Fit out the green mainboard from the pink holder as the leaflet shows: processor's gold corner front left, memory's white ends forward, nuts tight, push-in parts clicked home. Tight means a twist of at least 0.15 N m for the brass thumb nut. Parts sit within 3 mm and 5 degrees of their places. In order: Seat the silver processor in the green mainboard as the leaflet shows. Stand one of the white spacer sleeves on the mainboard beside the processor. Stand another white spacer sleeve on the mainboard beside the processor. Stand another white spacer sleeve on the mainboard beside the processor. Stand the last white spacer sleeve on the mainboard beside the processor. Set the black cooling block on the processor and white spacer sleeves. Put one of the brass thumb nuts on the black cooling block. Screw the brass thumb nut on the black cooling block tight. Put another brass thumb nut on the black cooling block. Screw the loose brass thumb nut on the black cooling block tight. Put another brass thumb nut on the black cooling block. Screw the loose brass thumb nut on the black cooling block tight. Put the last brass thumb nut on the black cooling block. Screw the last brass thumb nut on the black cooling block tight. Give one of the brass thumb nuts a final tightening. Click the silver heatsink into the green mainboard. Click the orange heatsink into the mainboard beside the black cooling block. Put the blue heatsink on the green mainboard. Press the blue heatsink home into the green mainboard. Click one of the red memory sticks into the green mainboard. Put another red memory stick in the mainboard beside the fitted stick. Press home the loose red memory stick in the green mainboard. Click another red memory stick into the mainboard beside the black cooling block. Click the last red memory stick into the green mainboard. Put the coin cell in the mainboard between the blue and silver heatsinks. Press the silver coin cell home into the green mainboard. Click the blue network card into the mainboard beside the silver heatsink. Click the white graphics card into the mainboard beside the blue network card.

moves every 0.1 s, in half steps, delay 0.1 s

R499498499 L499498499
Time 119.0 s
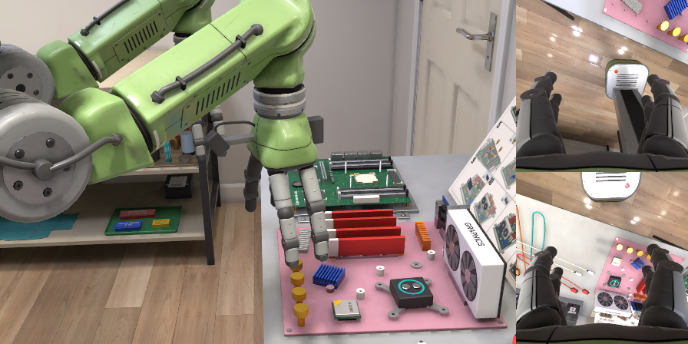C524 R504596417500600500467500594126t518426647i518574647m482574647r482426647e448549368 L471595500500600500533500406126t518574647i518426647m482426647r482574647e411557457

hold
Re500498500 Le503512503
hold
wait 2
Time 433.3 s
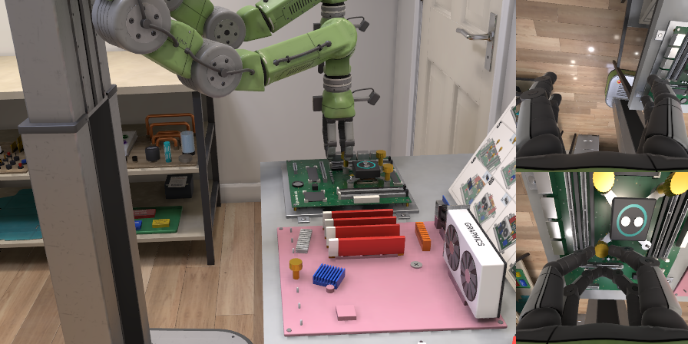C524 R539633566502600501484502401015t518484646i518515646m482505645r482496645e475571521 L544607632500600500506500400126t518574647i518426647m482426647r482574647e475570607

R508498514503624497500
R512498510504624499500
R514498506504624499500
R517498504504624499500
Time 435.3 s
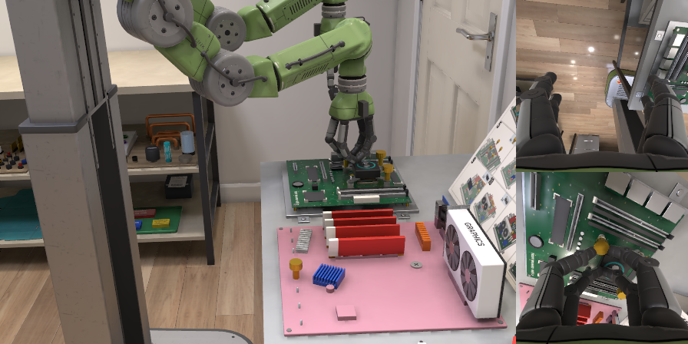C524 R546633560501600498592500538012t517487645i518514646m482505645r482496645e479575521 L544607632500600500506500400126t518574647i518426647m482426647r482574647e475570607

Ri497460473
Rt501521489i498468482m500470480r500531479
Rt500508497i499488496m500489495r500512495
Rt500499500i500500501m500501500r500499500
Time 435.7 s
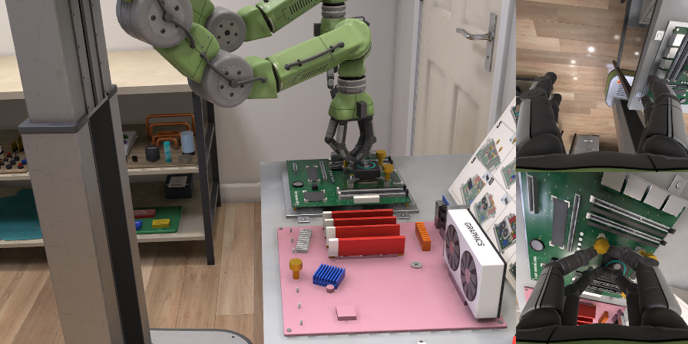C524 R546633559501600498594499535012t517487645i518514646m482505645r482495645e479575521 L544607632500600500506500400126t518574647i518426647m482426647r482574647e475570607

Ri500501500
Rt501499499i500501499m500501499r500499499
Rt501499499i500500498m500501499r500499499
Rt501495500i500503499m500507500r500493500
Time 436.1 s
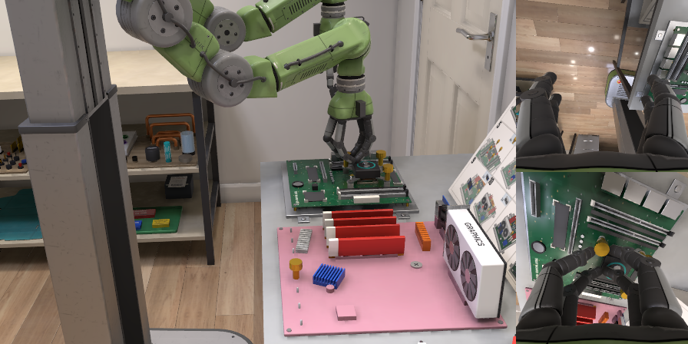C524 R546633561501600498594500535019t517483646i518518647m482507645r482493646e479575521 L544607632500600500506500400126t518574647i518426647m482426647r482574647e475570607

Rt501492501i500506500m500513501r500487501
Ri500506500r500487501
Rt500498501i500503501m500508501
Rt500502500i500499500
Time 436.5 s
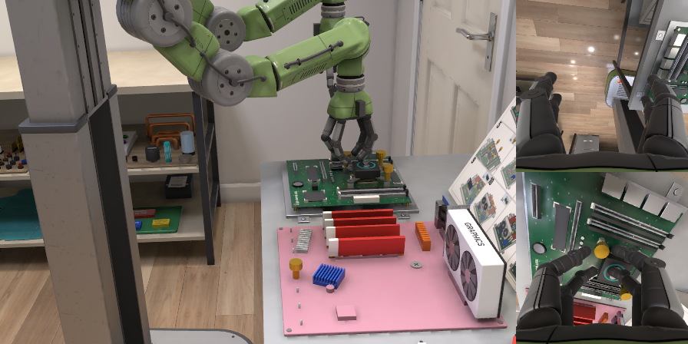C524 R546633561501600498594500535031t518476646i518523646m482518646r482483646e479575521 L544607633500600500506500400126t518574647i518426647m482426647r482574647e475570607

hold
hold
R499498499500490500500i500499500m500501500
R501498499500476500500
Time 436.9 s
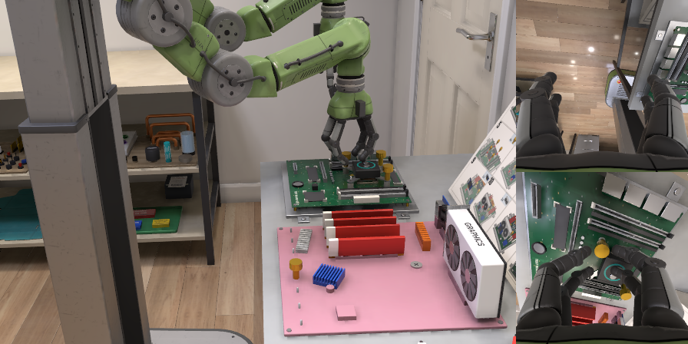C524 R546633561501600498593500536029t518478646i518522646m482521646r482479646e479575521 L544607632500600500506500400126t518574647i518426647m482426647r482574647e475570607

R503498500499462501500
R504498502499456501500
R501498501500470500500
hold
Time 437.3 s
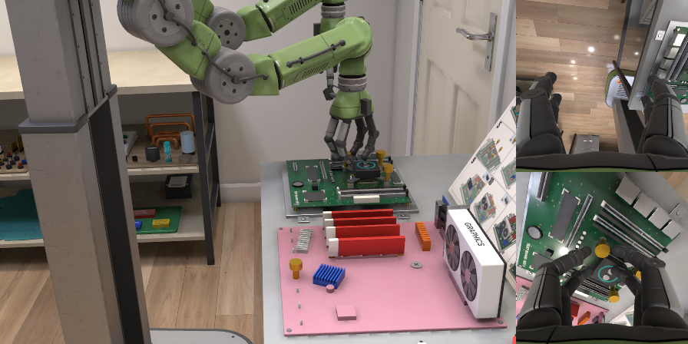C524 R547633561500600498581501559028t518478646i518522646m482522646r482479646e480574522 L544607632500600500506500400126t518574647i518426647m482426647r482574647e475570607

R499498499500498500500
R499498499
hold
Rt500502500i500498500m500498500r500502500
Rt500504500i500496500m500496500r500504500
Rt500504500m500496500
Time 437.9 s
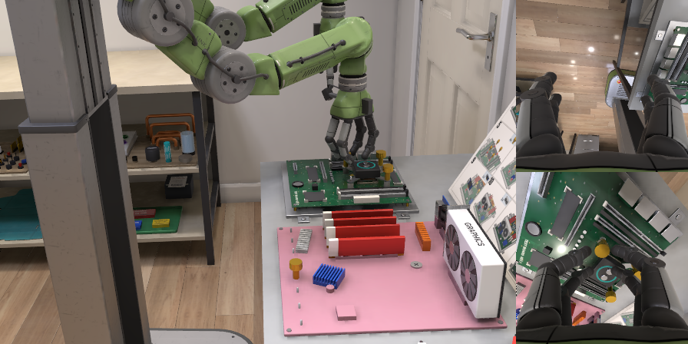C524 R547633561501600498580501560027t518478646i518521646m482521646r482479646e481574522 L544607632500600500506500400126t518574647i518426647m482426647r482574647e475570607

Rt500504500i500496500m500496500r500504500
Rt500504500i500496500m500496500r500504500
Rt500504500i500501500m500496500r500504500
Rt500499500m500496500r500504500
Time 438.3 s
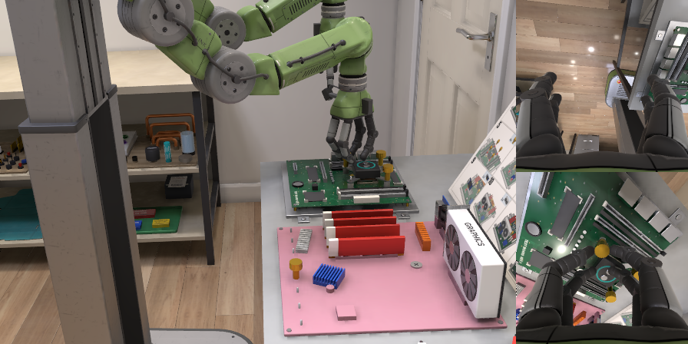C524 R547633562501600498580501560020t518483646i518518647m482517646r482484646e481574522 L544607632500600500506500400126t518574647i518426647m482426647r482574647e475570607

Rm500496500r500504500
Rm500496500r500504500
Rm500496500r500504500
Rm500496500r500504500
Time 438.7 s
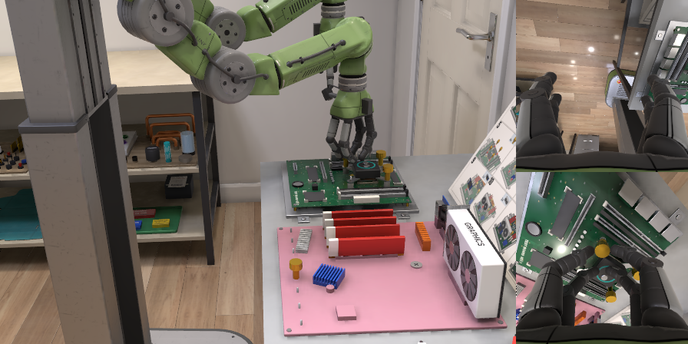C524 R547633561501600498580501560022t518482646i518520647m482511646r482489646e481574522 L544607632500600500506500400126t518574647i518426647m482426647r482574647e475570607

Rm500495500r500504500
Rm500495500r500504500
Ri500499500m500499500r500501500
Rt500513495i500482493m500484491r500516491
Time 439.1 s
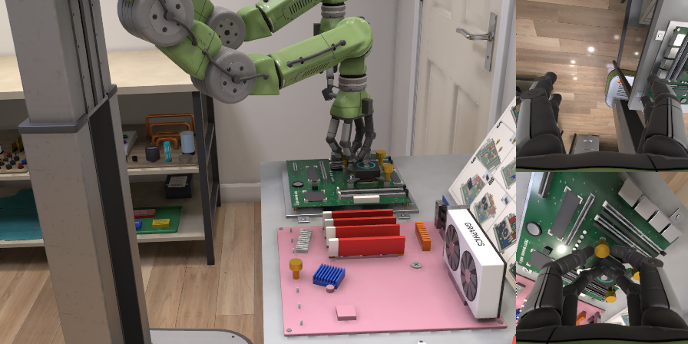C524 R547633561501600498580501560021t518482646i518519646m482507647r482493647e481574522 L544607632500600500506500400126t518574647i518426647m482426647r482574647e475570607

Rt500502500i500498500m500497500r500503500
Rt500503499i500494498m500494498r500506498
Rt500515493i500477490m500477487r500522487
Rt500527486i500462478m500463473r500537473
Rt500529483i500458473m500460468r500540468
hold
Rt500529484r500539470
R497498497501504499500
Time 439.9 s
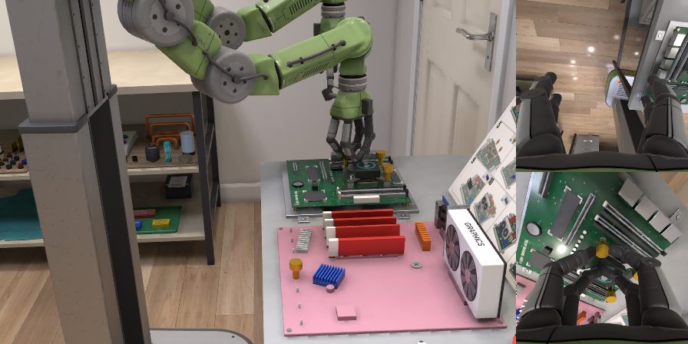C524 R547633561501600498580501560015t518486645i518516646m482504645r482495645e481574522 L544607632500600500506500400126t518574647i518426647m482426647r482574647e475570607

R494498497501522499500t500528484
R493498495500546500500
R489498494500574500500
R486498494501590499500
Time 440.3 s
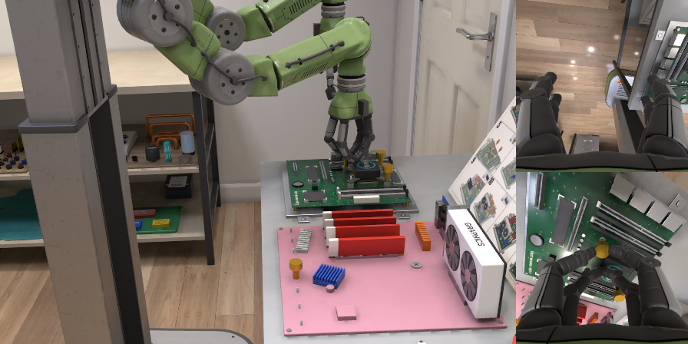C524 R545633561500600498594500534015t516486645i518516645m482504645r482495645e480575521 L544607632500600500506500400126t518574647i518426647m482426647r482574647e475570607

R487498495503566500500
R494498500503528500500
R496498504
hold
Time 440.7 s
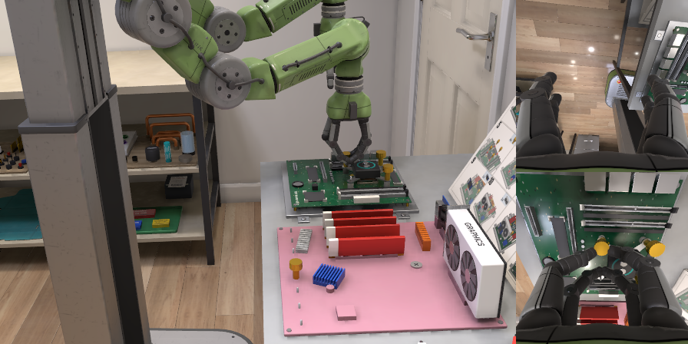C524 R544633560500600499600500506013t516486645i518515645m482504645r482495645e478576520 L544607632500600500506500400126t518574647i518426647m482426647r482574647e475570607

Rt502522489i499468483m500468479r500531479
Rt501508497i500488496m500488495r500512495
Rt500499500i500500501m500501500r500499500
Rt500499500i500501500
Rt500499499i500501499m500501499r500499499
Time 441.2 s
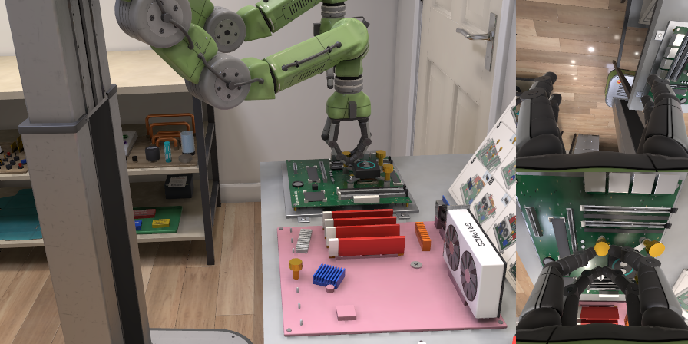C524 R544633560500600499600500506016t516485646i518517646m482506646r482494646e478576520 L544607632500600500506500400126t518574647i518426647m482426647r482574647e475570607

Rt500499499i500501499m500501499r500499499
Rt501495500i500504500m500506500r500494500
Rt501492501i500507500m500513501r500487501
Rt502493501m500513501r500487501
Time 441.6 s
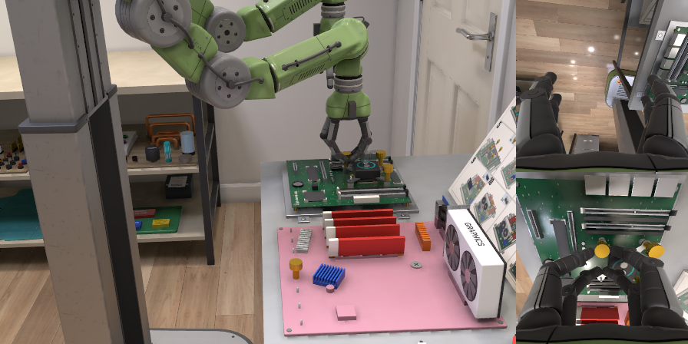C524 R544633561500600499600500505022t516482645i518520646m482509646r482491645e478576521 L544607633500600500506500400126t518574647i518426647m482426647r482574647e475570607

Rt501498501i500502501
Rt501502500i500498500
Rt501503500i500497500m500502500
hold
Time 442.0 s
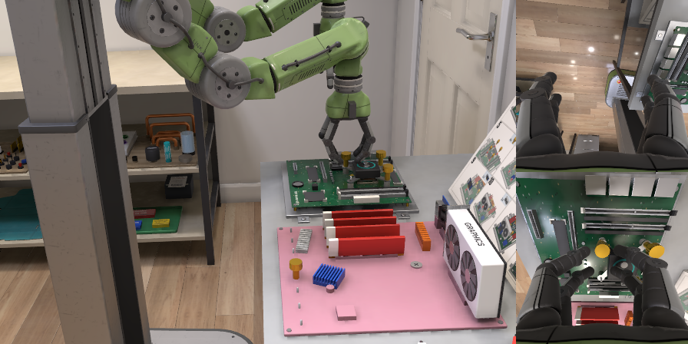C524 R544633561500600499600500506031t518477646i518524646m482521647r482479646e478576521 L544607632500600500506500400126t518574647i518426647m482426647r482574647e475570607

hold
hold
R497486494t500498500i500501500m500502500r500498500e501514499
R495472486500498500500e500514497
R486472461500492500500e488514484
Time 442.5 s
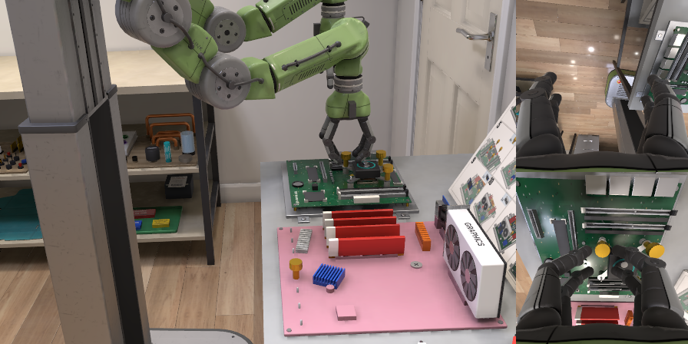C524 R544632560500600499600500506029t519478646i518522646m482522647r482478646e478577520 L544607632500600500506500400126t518574647i518426647m482426647r482574647e475570607

R480480437500486500500e472508469 Le503500500
R471494412499480499500
R469498401497476500500
R468502397499472501500
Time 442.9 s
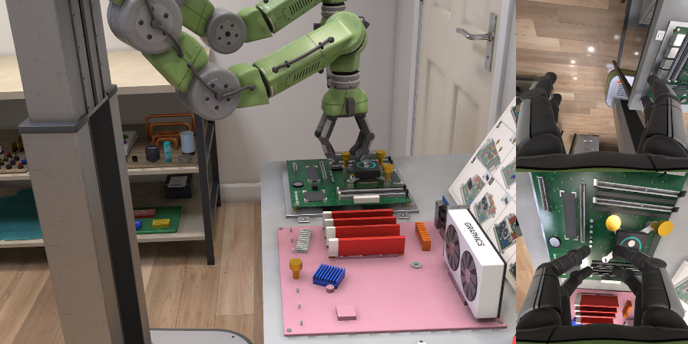C524 R541628549501600500599499515031t519476646i518523646m482524647r482477646e472580514 L544607632500600500506500400126t518574647i518426647m482426647r482574647e476571607

R469502395499468501500
R469504395497466500500
R469504398497466500500
R469502398497466500500
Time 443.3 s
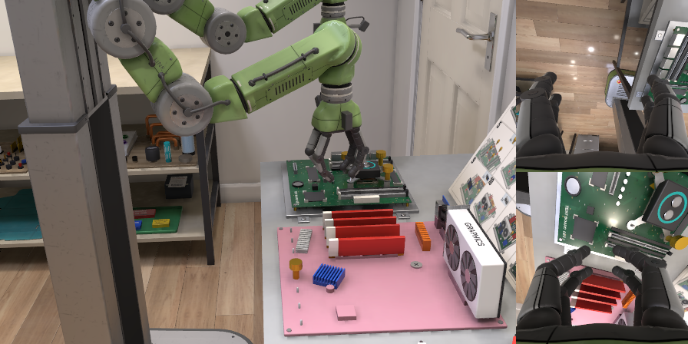C524 R534628528501600500593499536031t519476646i518523646m482524647r482477646e461583505 L544607632500600500506500400126t518574647i518426647m482426647r482574647e476571607

R468502397497464500500
R468502397497464500500
R469504398497464500500
R469504398497464500500
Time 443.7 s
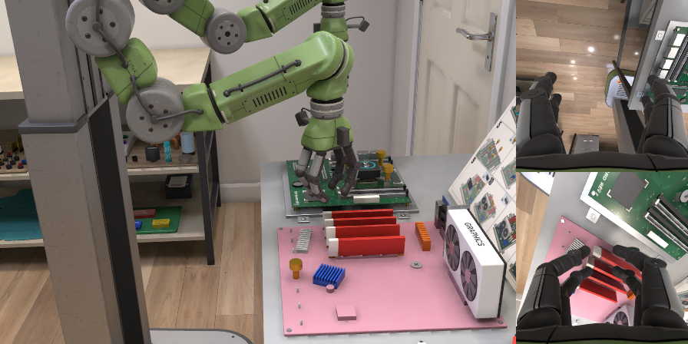C524 R528629507502600500581498558031t519476646i518523646m482524647r482477646e451583501 L544607632500600500506500400126t518574647i518426647m482426647r482574647e476571607

R469502398497466500500
R466502398499468501500
R468502400499470501500
R467504405497474500500
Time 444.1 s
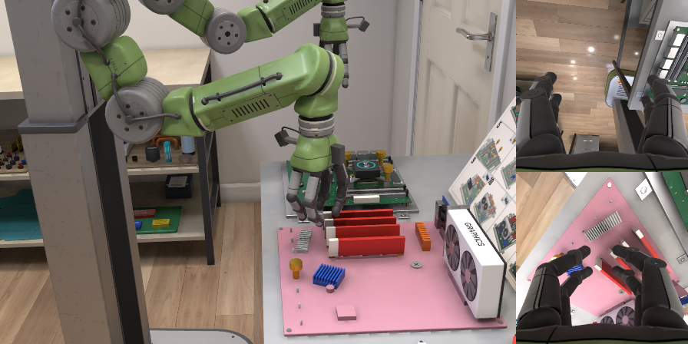C524 R521629487503600500565498576031t519476646i518523646m482524647r482477646e445582500 L544607632500600500506500400126t518574647i518426647m482426647r482574647e476571607

R470504411497478500500
R475512428497482500500
R483520445497488500500
R490524471499494501500
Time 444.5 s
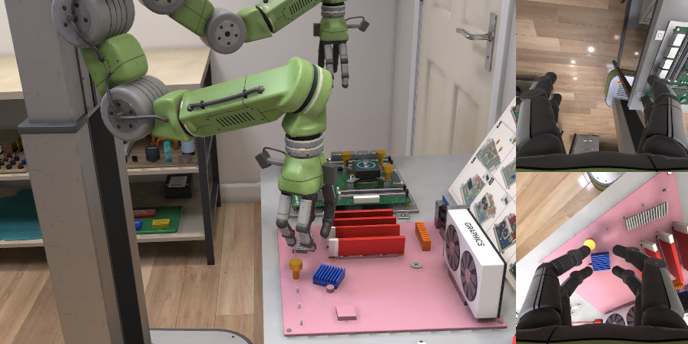C524 R515631469503600500552498586031t519476646i518523646m482524647r482477646e445582501 L544607632500600500506500400126t518574647i518426647m482426647r482574647e476571607

R495520488499498501500
R499512499
hold
hold
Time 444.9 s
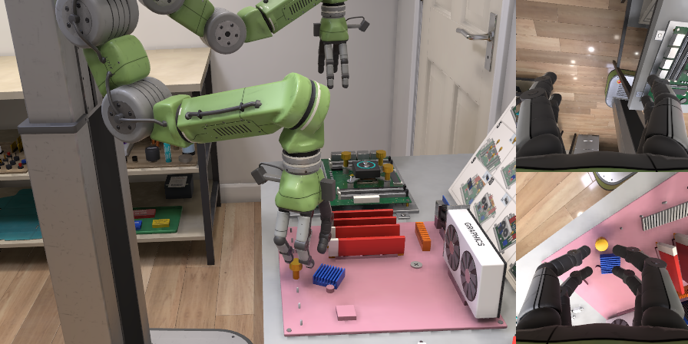C524 R514635465502600500549499587031t519476646i518523646m482524647r482477646e445583501 L544607632500600500506500400126t518574647i518426647m482426647r482574647e476571607

hold
hold
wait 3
R499514499500500503500
R500526497
